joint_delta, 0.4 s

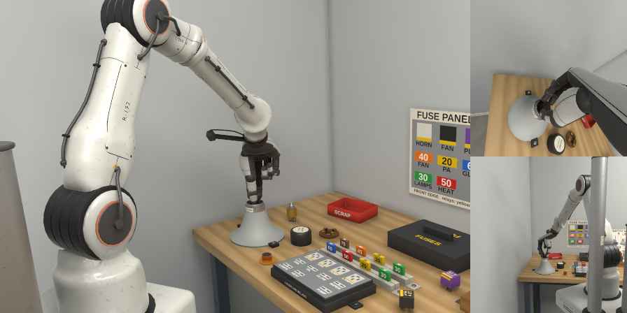R joints 9 19 108 36 29 -71, 676 -10 130, 0 0 -100, 94 34 0, 19, tips 21 47 176, 34 86 178, 9 88 177, -14 57 88, -30 57 80. Torso joints 562. Base. Camera -452 -544 536, 86 45 -22, 44 -89 -7

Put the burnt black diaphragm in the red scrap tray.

R525504443471553472484t500505499i499496499m499497499r499501495l500500496 B500500500
